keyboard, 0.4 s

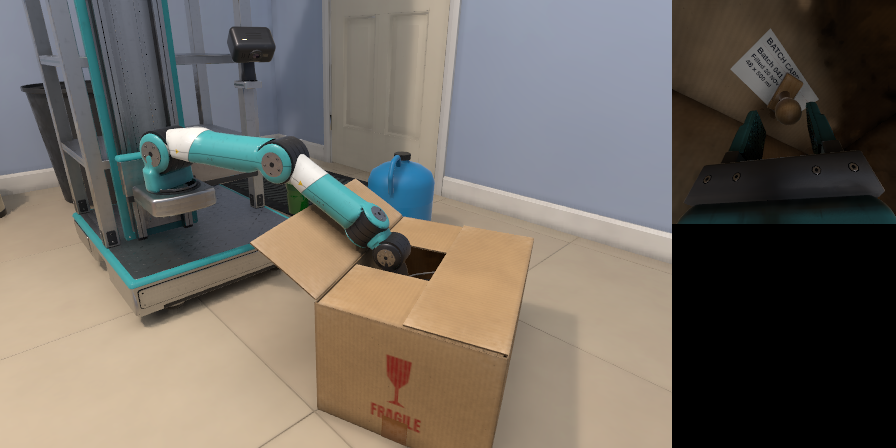R 141 589 799, 12 99 -7, 36 -11 -93, 52. Camera 674, 0 39 92, 100 0 0

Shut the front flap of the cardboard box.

> a9 r56 w5
